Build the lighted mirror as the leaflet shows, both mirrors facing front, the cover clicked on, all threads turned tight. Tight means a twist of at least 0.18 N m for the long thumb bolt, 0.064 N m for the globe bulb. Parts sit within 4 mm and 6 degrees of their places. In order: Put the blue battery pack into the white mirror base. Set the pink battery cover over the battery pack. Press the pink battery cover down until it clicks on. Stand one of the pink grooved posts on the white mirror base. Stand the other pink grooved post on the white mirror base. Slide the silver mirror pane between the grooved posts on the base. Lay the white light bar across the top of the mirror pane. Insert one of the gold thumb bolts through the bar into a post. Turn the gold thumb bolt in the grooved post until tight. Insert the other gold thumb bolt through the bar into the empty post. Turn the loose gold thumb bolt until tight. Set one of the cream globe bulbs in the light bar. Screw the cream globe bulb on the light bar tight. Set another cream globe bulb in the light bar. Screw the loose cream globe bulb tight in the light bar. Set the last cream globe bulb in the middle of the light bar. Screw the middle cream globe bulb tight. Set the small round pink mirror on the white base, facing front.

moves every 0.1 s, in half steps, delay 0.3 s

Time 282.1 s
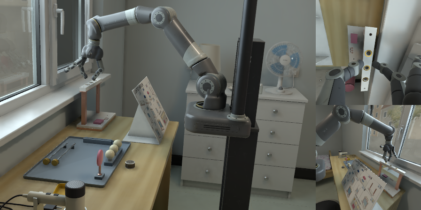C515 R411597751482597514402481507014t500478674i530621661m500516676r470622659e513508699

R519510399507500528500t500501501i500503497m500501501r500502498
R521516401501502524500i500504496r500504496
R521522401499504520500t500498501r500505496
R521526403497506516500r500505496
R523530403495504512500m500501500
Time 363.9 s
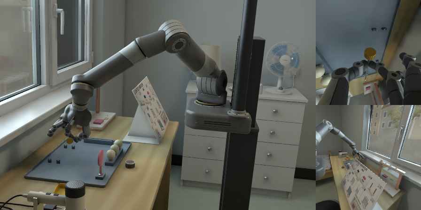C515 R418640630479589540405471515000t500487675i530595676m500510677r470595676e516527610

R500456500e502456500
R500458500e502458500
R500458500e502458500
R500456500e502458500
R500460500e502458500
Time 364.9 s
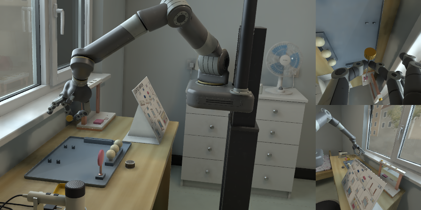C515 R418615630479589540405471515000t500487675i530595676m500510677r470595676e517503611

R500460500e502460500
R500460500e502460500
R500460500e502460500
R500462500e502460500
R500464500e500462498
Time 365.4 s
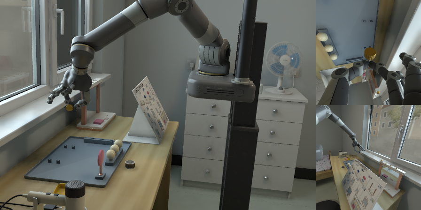C515 R418604630479589540405471515000t500487675i530595676m500510677r470595676e517492611

R500470500e498464496
R500482500e498476498
Re500490500
hold
hold
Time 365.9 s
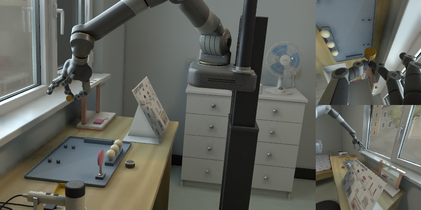C515 R418596630479589540405471515000t500487675i530595676m500510677r470595676e516482610

hold
R497482514500502504500
R493468526498502506500
R492456538496504508500
R490448546494506510500
R489436554491506514500
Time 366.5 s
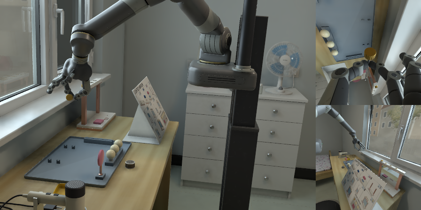C515 R417593631478589540406469516000t500487675i530595676m500510677r470595676e517480612

R489428562491508518500
R491424568489510519500
R491422568487512521500
R493424570485512523500
R494426574483512523500
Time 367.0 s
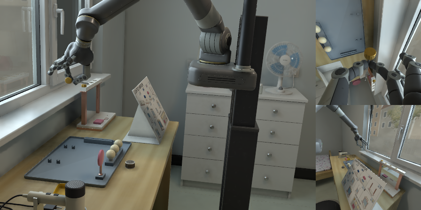C515 R414577646468588535412459524000t500487675i530595676m500510677r470595676e523466622

R496432582483514523500
R496442586481514523500
R498450590481514525500
R501458596479514525500
R503468598479514523500e518470583
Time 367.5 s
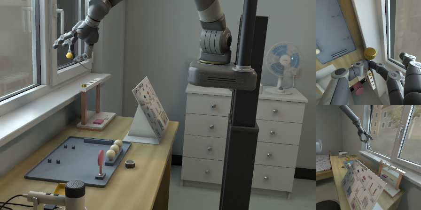C515 R412557666453584526427446542000t500487675i530595676m500510677r470595676e531451639

R501478596479514521500e512478575
R500488574483510515500e507486562
R501494554487506511500e506492548
R502496544490506509500e504494542
R502498542492506508500e502494542
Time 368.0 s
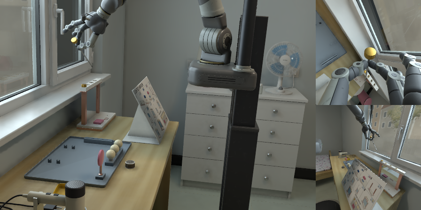C515 R412548692438577517446443562000t500487675i530595676m500510677r470595676e536443660

R502496542492506508500e502494542
R502498542490506507500e502496542
R502500542490504507500e502500540
R500500540490504507500e500500536
R500498540490504507500e499500530
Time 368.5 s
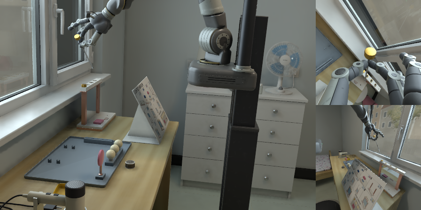C515 R412547704433573514454445570000t500487675i530595676m500510677r470595676e537442672

R500498544490506507500e495502526
R499500564485508511500e489506529
R496500588479510515500
R495500604477512515500
R495500608477512513500
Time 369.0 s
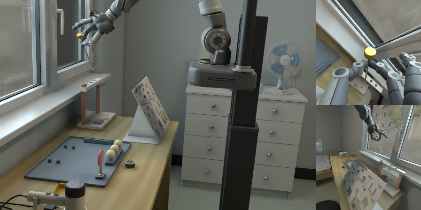C515 R412548716428569510462450577000t500487675i530595676m500510677r470595676e535443680

R495502604477510513500
R497504604479510513500
R501506604479510511500
R505508604479510511500
R507510604480510509500
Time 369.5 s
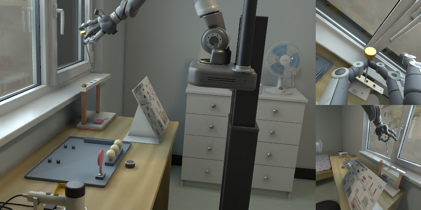C515 R410548745421561504476464590000t500487675i530595676m500510677r470595676e525448692

R509512603480508509500
R515512601482508507500
R519514601484508507500
R520512591486508507500
R520514583488506505500
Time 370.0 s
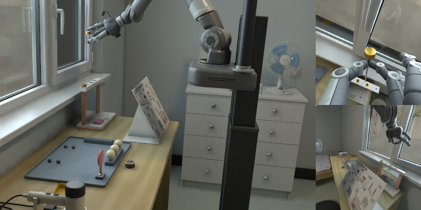C515 R412551773416554499487481597000t500487675i530595676m500510677r470595676e516458709

R519514569492504504500
R517514555494504504500
R512516537494504504500
R509520522496502502500
R503514510
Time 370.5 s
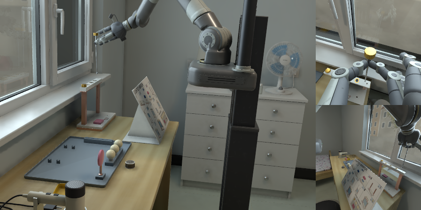C515 R417555796414550497492492599000t500487675i530595676m500510677r470595676e514469724

hold
hold
hold
hold
hold
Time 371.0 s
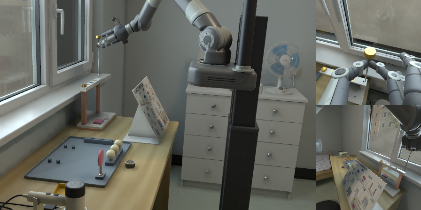C515 R418558801413549497493495600000t500487675i530595676m500510677r470595676e513472727

hold
hold
R500500500
hold
hold
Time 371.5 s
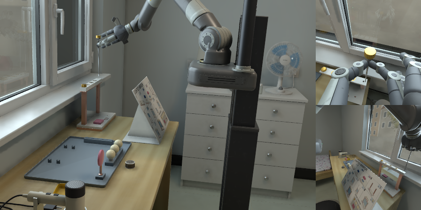C515 R418558801413549497493495600000t500487675i530595676m500510677r470595676e513471727

hold
R502506498498500504500
R504512498496500506500
R504510500
R502500500500500502500
hold
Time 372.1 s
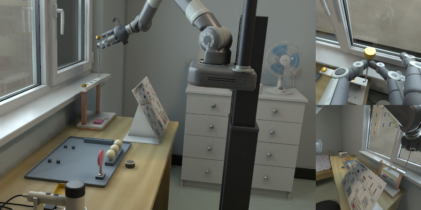C515 R419560801412548496494496600000t500487675i530595676m500510677r470595676e513472728

hold
hold
hold
hold
R500500498
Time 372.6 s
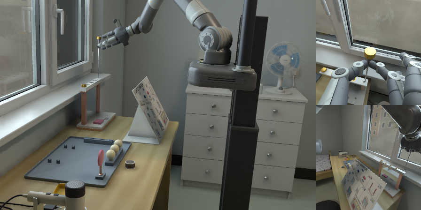C515 R419560801412547496494496600000t500487675i530595676m500510677r470595676e514472728

R500502496
R498502492
R498502490
R500504492502500498500
R500508496
R500510498500500500500
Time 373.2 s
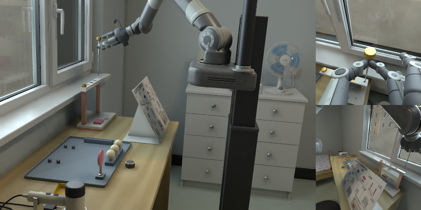C515 R419560800412547496494496600000t500487675i530595676m500510677r470595676e514472728

R500510500
R502510500
R502508500
R500508500
R500508500
